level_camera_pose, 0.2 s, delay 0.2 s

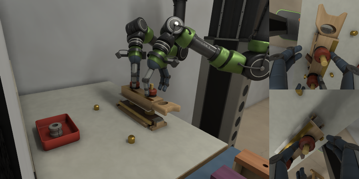R 5 229 749, 0 100 0, 5 0 100, 71, tips 0 -47 146, 12 41 147, -12 41 147. L 88 230 653, 0 100 0, -73 0 -69, 73, tips 0 50 145, 12 -41 146, -12 -41 147. Base. Camera 1203, 1 34 94, 100 -2 0
R501557437500600500505500600071t500500500i500500500m500500500 L522557413500600500427500431073t500500500i500500500m500500500 B500500500

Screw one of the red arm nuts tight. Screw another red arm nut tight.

R501557430501600499489501599065t500505500i500501500 L516558408500600500439500420065t500491500 B500499499
